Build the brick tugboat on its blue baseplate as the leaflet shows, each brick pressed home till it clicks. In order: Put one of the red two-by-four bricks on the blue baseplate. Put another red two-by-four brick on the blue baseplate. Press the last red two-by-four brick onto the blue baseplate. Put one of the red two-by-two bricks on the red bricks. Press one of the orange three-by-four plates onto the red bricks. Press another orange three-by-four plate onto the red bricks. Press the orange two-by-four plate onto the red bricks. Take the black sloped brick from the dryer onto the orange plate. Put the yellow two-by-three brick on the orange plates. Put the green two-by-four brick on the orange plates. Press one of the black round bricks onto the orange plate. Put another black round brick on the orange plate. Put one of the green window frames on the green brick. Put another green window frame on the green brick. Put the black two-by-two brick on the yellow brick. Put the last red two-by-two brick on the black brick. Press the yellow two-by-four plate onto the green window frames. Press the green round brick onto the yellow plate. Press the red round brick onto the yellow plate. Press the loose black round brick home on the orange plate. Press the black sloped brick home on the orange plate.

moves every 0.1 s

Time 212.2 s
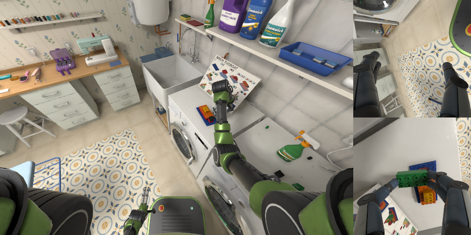C552 R573662387499600499403499477057t500464645i512538646m488538647e556639304 L446774273500570572500572430126t500575645i512426647m488426647e440650199 E500552

R458512542501490501500
R470520529
R485518516501498501500
R494510507
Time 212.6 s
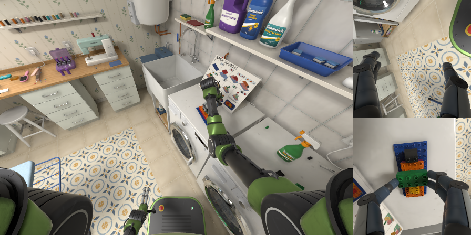C552 R562666398499600498405498468057t500464645i512538646m488538647e551632311 L446774273500570572500572430126t500575645i512426647m488426647e440650198 E500552

hold
R501500499501500500500
hold
R501501499
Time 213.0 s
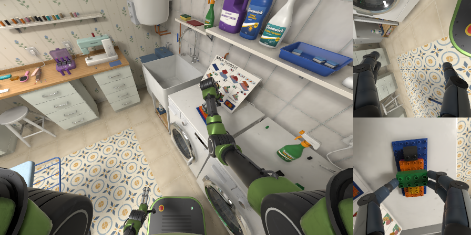C552 R561668400498600499405498468057t500464645i512538646m488538647e551632311 L446774273500570572500572430126t500575645i512426647m488426647e440650199 E500552

R501506498
R501512496500500499500
R500516497
R500516499
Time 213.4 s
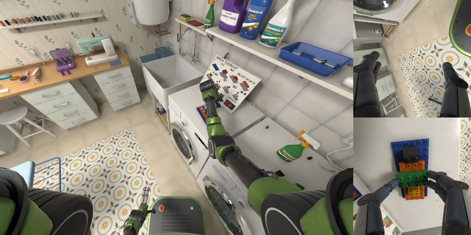C552 R561671399499600499405499468057t500464645i512538646m488538647e551633310 L446774273500570572500572430126t500575645i512426647m488426647e440650198 E500552

hold
R500505500
hold
hold
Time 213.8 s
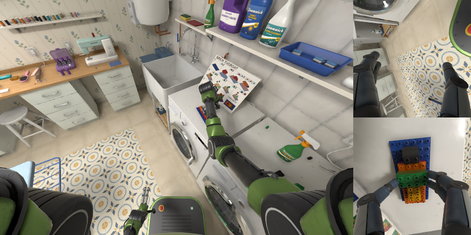C552 R561674399499600499405499468057t500464645i512538646m488538647e551634310 L446774273500570572500572430126t500575645i512426647m488426647e440650199 E500552

hold
hold
hold
hold
R501499498
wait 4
R499499499499500501500
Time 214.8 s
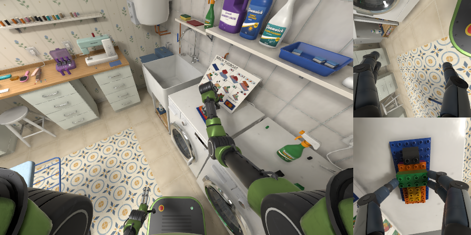C552 R561674399499600499405499468057t500464645i512538646m488538647e551634309 L446774273500570572500572430126t500575645i512426647m488426647e440650198 E500552

R499499500
R499500500
R500502500
R500504499
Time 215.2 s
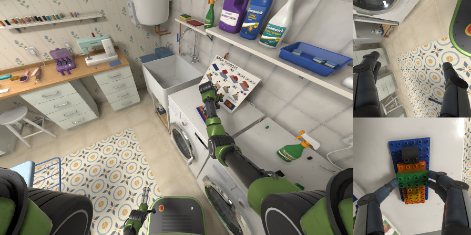C552 R561674399498600498405498468057t500464645i512538646m488538647e551633310 L446774273500570572500572430126t500575645i512426647m488426647e440650198 E500552

R500505499
R500507499
R500510499
R500513499
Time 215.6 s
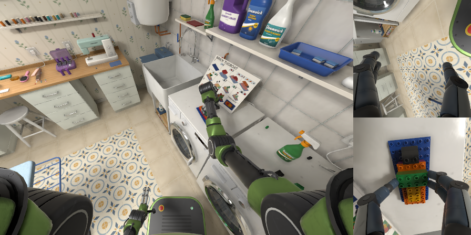C552 R561675400499600499405498468057t500464645i512538646m488538647e551633311 L446774274500569572500572431126t500575645i512426647m488426647e440650199 E500552

R500515499t500528492i500474494
R500517499t500529491i500475495m500475494
R500518499
R500518499
